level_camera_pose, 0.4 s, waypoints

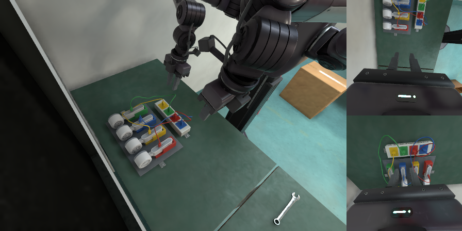R 31 516 571, -14 98 -11, 62 0 -79, 29. L 115 333 276, -13 98 18, 79 0 61, 29. Base. Camera 734, 6 79 61, 100 -7 0
R508629393486598489562500421029 L529583319487598518579500561029 B500500500

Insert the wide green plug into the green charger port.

done
